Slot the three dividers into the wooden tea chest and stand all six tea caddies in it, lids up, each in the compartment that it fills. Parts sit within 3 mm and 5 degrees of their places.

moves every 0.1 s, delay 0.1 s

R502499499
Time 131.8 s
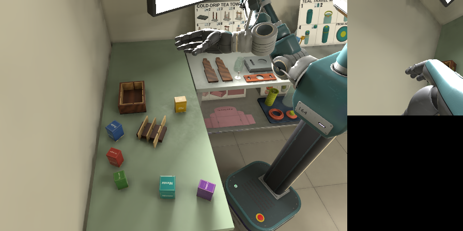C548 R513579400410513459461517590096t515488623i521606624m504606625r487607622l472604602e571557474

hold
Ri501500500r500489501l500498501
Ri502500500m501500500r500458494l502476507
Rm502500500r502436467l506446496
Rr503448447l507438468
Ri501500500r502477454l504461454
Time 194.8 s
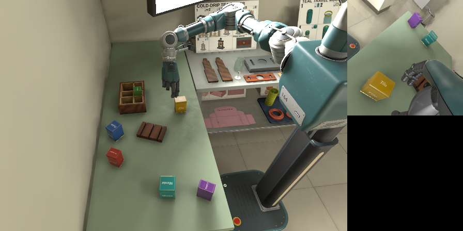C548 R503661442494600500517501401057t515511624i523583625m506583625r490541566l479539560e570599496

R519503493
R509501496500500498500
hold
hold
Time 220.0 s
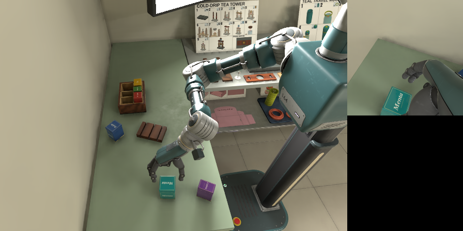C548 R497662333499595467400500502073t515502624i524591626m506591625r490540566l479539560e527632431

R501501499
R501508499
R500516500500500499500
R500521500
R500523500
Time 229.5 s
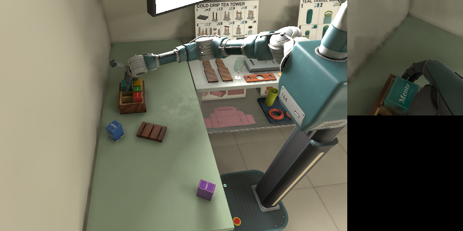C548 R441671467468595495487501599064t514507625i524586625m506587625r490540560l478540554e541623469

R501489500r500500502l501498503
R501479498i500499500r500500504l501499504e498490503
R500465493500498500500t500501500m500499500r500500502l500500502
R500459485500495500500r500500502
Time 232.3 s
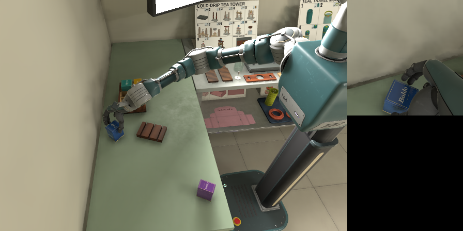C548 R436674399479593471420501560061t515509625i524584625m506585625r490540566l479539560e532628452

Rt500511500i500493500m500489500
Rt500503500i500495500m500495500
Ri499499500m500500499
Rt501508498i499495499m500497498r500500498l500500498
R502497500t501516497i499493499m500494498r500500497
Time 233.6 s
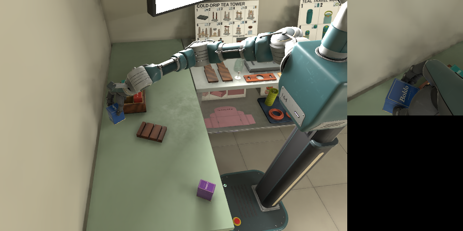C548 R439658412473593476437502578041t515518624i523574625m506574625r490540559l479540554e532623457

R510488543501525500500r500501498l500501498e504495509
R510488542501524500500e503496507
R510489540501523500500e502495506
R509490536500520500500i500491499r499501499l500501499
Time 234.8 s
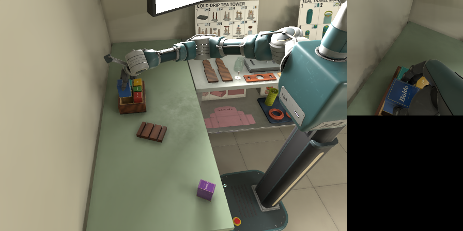C548 R445650442464593495488501599041t515518624i524573625m506574625r490543556l478541551e535619464

R501504498501501500500t501516497
R501505498t502518497i499491499m500492498
R501505498501501500500
R501504498t502517497
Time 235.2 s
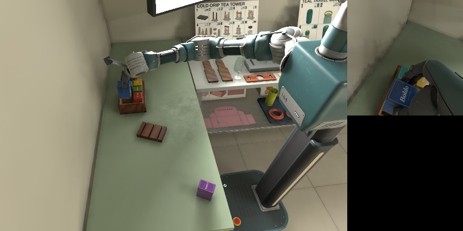C548 R444652442464593496489500599041t515518624i524574625m506574625r490543556l478541551e534620463

R502504498t501516497i499491498
R502504499t501515497i499492498m500493498
R501505499
R501505499t501514498i500493499
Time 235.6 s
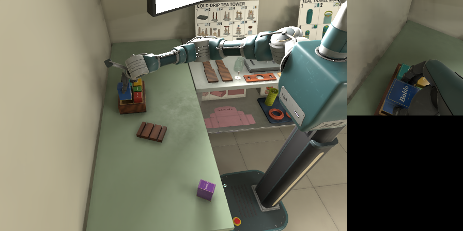C548 R444655442464593496489500599041t515517624i524573625m506574625r490543556l478541551e535621462

R502505499t501515498
R502505499
R501505500
R501504499
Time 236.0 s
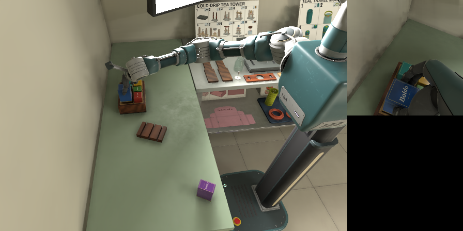C548 R444658442464593496489500599041t515517624i524574626m507574625r490543556l478541551e535622462

R501504499
R502504499
R502505500t501514498m499494499
R502505500t501513498
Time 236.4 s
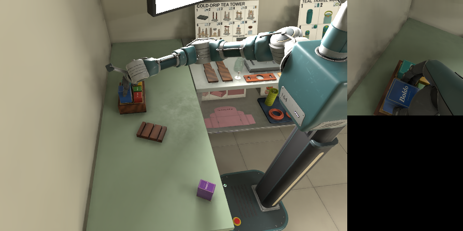C548 R445660442464593496489500599041t515517624i524574626m506574625r490543556l478541551e535623462

R501505499
R501504499
R501504499
R502504499
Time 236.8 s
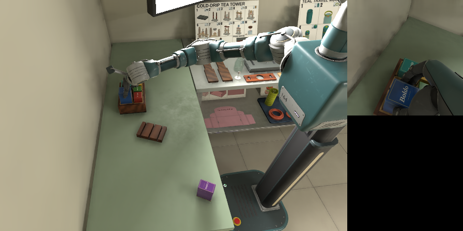C548 R444662442464593496489500599041t515517624i524574626m506574626r490543556l478541551e536624462

R502505499
R501505499t502512498i499494499m500494498
R501505499
R502504499
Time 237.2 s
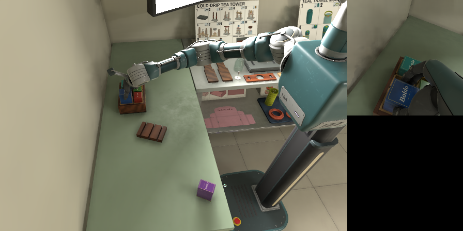C548 R444664442464593496489500599041t515517624i524574626m506574625r490543556l478541551e536625462

R502505499t502513498i499493499
R502505499t502514498
R501505499e499499500
R501504499i499492498m500493498
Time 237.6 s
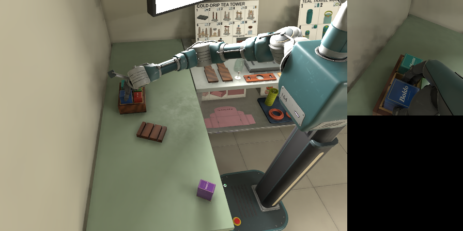C548 R445667442464593496489500599041t515518624i524574626m506574625r490543556l478541551e536625462

R501504499
R502505499
R502505499
R501505499t501515497
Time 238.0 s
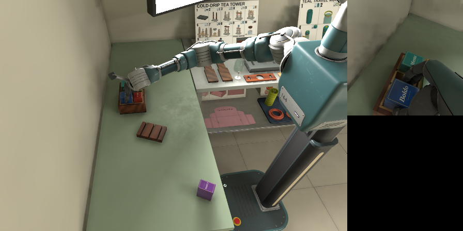C548 R445669442464593496489500599041t515518624i524574625m506574625r490543556l478541551e536626462

R501504499t501516497
R501504499
R502504499
hold
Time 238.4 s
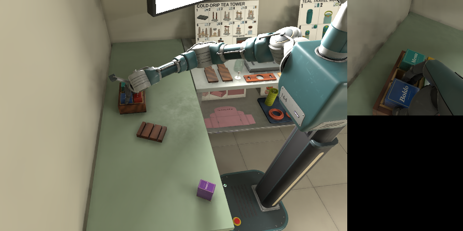C548 R445672442464593496489500599041t515518624i524574625m507574625r490543556l478541551e537627461

hold
R501499499
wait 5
Rt501509499i500495499m499495499
Rt500501500i500499500m500499500
Rt500499500i500501500m500501500
Rt500498500i500502500m500502500
Rt500498500i500502500m500502500
Rt500498500i500503500m500503500
Rt500496500i500504500m500505500r500499502l500499502
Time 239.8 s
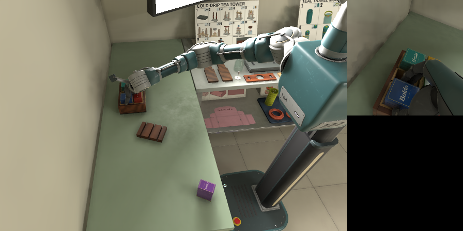C548 R445672442464593496489500599046t515516624i524577625m506577625r490543556l478541551e537627461

Ri500504500m500504500r500498506l500499503
Rr500499505l501497504
Rr500499503l501499505
R501494499r500500502
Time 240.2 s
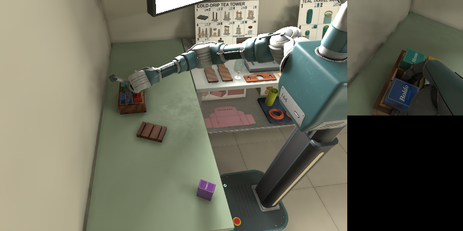C548 R445672442464593496489500599053t515512624i524581625m506581625r490541560l478540554e537627461

R502484499r500500502
R504472496500496500500t500496500i500505500m500505500r500500502l500500502
R508461490500489499500t500491500i500510500m500510500r500500502
R513461484501482498500m500509500r500500502
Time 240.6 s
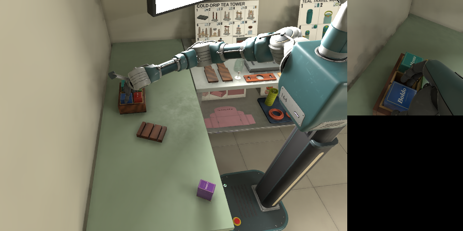C548 R446664441465593495485500599058t515510624i524583625m506584625r490541563l478539558e537624464

R517472479501476498500r500500502l500500501
R519485476501473498500e513490521
R520495475501472497500
R519499474501472497500r500499501l501500500
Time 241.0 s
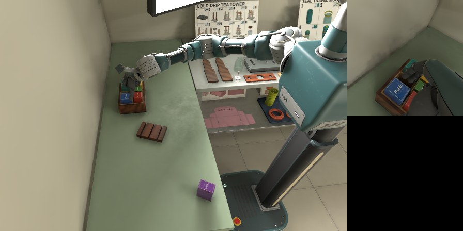C548 R452654433470594487457499590072t515503624i524591625m506591625r490541565l478539559e541620470

R519501474501472497500
R519500474501472498500
R520500474501472498500
R520501474501472498500
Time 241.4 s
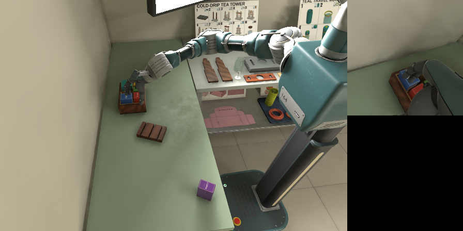C548 R461655421482596478422499562073t515503624i524591625m506591625r490540566l479539559e547618478

R519501474502473499500
R519501474502473499500e506492508
R519501473502472499500e505493507
R519501474502472499500
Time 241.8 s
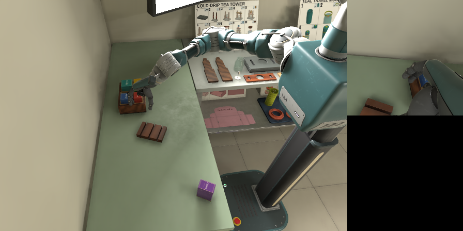C548 R468655412492597476405500532073t515503624i524591625m506591625r490540566l479539559e549617480

R520501474502472499500
R520500473502472499500
R520500473502472500500
R519501473502472500500
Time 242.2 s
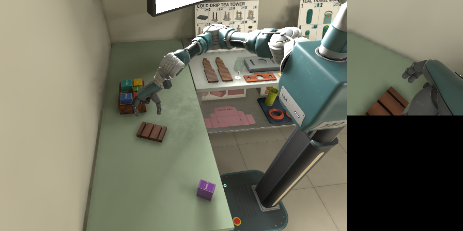C548 R476656401502598478400501492073t515503624i524591625m506591625r490540566l479539559e549615481

R519501473502472500500
R520501473502472501500
R520501473502473501500
R520501473502473501500
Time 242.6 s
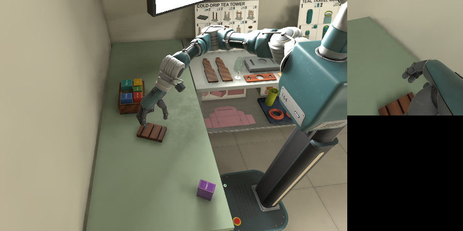C548 R484657391509598484412501453073t515503624i524591625m506591625r490540566l479539559e547616479

R520501473502472501500
R521501473501472501500
R521501473501472502500
R521501473501472502500e486502484
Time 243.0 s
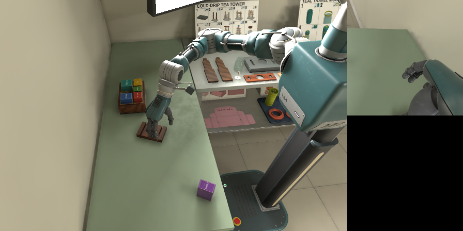C548 R493657380513599491437501422073t515503624i524591625m506591625r490540566l479539559e543617474

R521501473501472502500
R520501473501472502500
R521501473501472502500
R521501473500473502500
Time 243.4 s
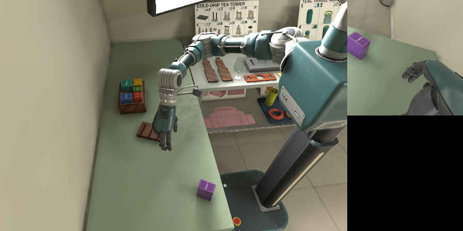C548 R501658369512599497473501404073t515503624i524591625m506591625r490540566l479539559e537619466

R521501473500473502500
R521501474500472502500
R521500474500472502500
R521501474499472502500
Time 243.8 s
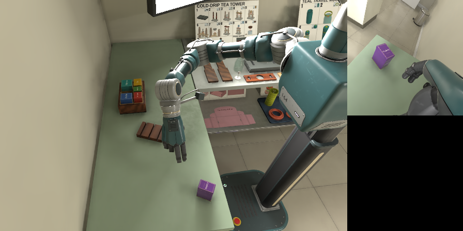C548 R509658359509600502513501401073t515503624i524591625m506591625r490540566l479539559e530621455

R521501473499473502500
R521501473499473502500
R521501474499472502500
R521501474498472502500e490499464
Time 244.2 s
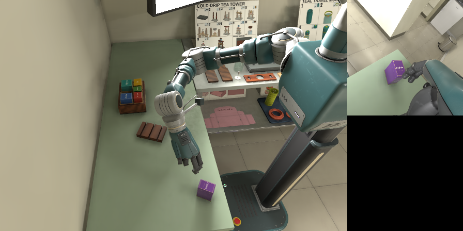C548 R517659348505600504550501413073t515503624i524591625m506591625r490540566l479539559e525623441

R521501474498472502500
R521501474498473502500
R520501475498474501500
R517500479498478501500
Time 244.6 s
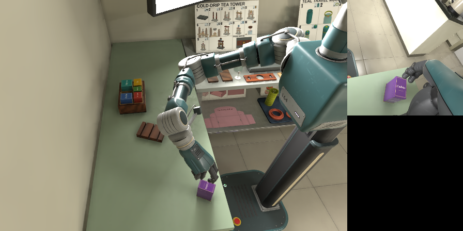C548 R527660336500600502583501444073t515503624i524591625m506591625r490540566l479539559e521623422

R513500484499483501500
R509501490499490501500
R505500495500495500500
R502500499500499500500
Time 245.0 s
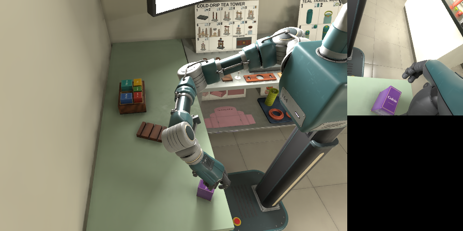C548 R531660331499600500593501463073t515503624i524591625m506591625r490540566l479539559e521623415

hold
hold
hold
R501508499
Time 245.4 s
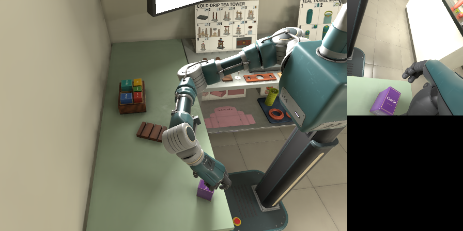C548 R531660330499600500593501464073t515503624i524591625m506591625r490540566l479539559e521623414

R500516499
R500521500501500500500
R501521500
R501520499
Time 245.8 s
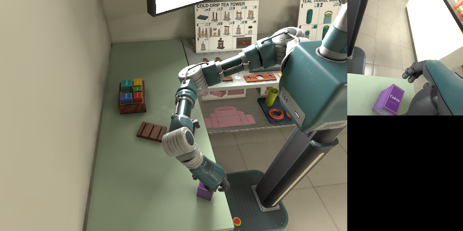C548 R531665330499600500593501464073t515503624i524591625m506591625r490540566l479539559e522625414

R501517499t500503500i500497500m500497500
R501510499t500508500i500491500m500492500
Rt500512500i500488500m500488500
R501501499t500501500i500499500m500499500
